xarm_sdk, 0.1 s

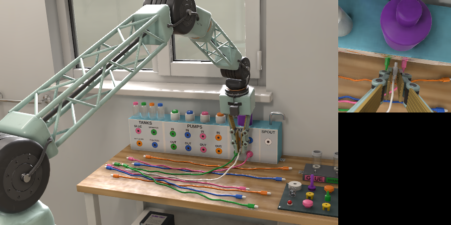R 1085 -201 83, 17 0 -98, 0 -100 0, 13. Camera -576 -621 761, 88 38 -29, 38 -92 -6
arm.set_servo_cartesian([1084.9, -200.6, 82.7, 179.9, -10.0, 0.1])
arm.set_gripper_position(62)

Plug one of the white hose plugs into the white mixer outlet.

arm.set_servo_cartesian([1091.1, -200.4, 83.7, 179.9, -10.0, 0.1])
arm.set_gripper_position(0)
